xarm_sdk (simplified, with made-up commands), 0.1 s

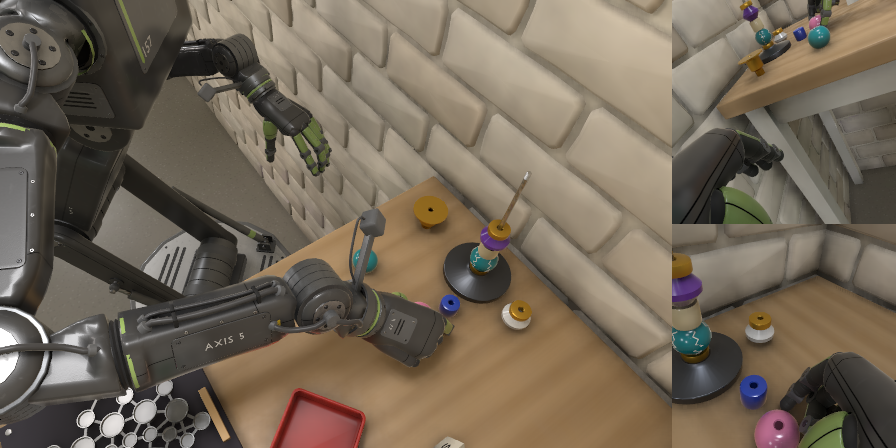R 528 -329 921, 18 46 -87, 93 -38 -1, 31, tips 15 15 124, 15 79 126, 7 43 72, -10 42 62, -22 40 57. L 288 -7 862, 16 -28 -95, -87 41 -27, 96, tips 15 12 123, 21 -106 124, 4 -106 125, -13 -107 122, -28 -104 102. Base. Camera 434 -613 1553, -6 56 -83, 99 11 1
right.set_servo_cartesian([528.0, -328.7, 921.4, -179.5, -29.5, 67.7])
right.set_gripper_position(274)
right.move_thumb(15.0, 14.9, 124.3)
right.move_index(15.1, 78.5, 125.7)
right.move_middle(6.5, 43.2, 72.4)
right.move_ring(-10.3, 41.7, 62.1)
right.move_little(-21.9, 39.5, 56.6)
left.set_servo_cartesian([288.2, -7.3, 862.3, -164.1, -10.4, -118.1])
left.set_gripper_position(850)
left.move_thumb(15.1, 12.0, 123.1)
left.move_index(21.1, -105.7, 124.2)
left.move_middle(4.0, -106.2, 125.3)
left.move_ring(-12.5, -106.9, 121.5)
left.move_little(-28.1, -104.4, 102.2)
base.move(0.0, 0.0, 0.0)

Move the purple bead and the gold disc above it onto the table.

right.set_servo_cartesian([527.8, -334.8, 941.6, -179.6, -29.5, 67.7])
right.set_gripper_position(286)
right.move_thumb(15.0, 13.0, 124.3)
right.move_index(15.1, 80.5, 125.7)
right.move_middle(6.5, 43.4, 73.6)
right.move_ring(-10.3, 41.7, 63.4)
right.move_little(-21.8, 39.8, 58.1)
left.set_servo_cartesian([288.3, -7.3, 862.2, -164.1, -10.4, -118.1])
base.move(0.0, 0.1, 0.0)
